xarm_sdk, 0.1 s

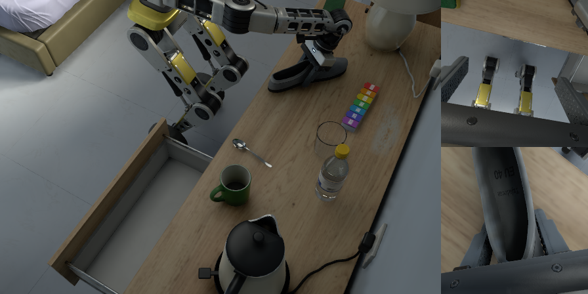R 530 -129 820, -27 -33 -91, -77 63 0, 49. L 434 37 1020, 0 0 -100, 0 -100 0, 110. Camera 786 -1043 1850, -29 46 -84, 87 49 -3
right.set_servo_cartesian([529.8, -128.7, 819.5, 179.8, -25.1, -129.3])
right.set_gripper_position(380)
left.set_servo_cartesian([434.2, 37.0, 1020.0, -180.0, 0.0, 0.1])
left.set_gripper_position(850)

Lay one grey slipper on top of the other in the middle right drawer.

right.set_servo_cartesian([529.8, -128.7, 820.5, 179.8, -25.1, -129.3])
right.set_gripper_position(303)
left.set_servo_cartesian([434.2, 37.0, 1020.1, -180.0, 0.0, 0.1])
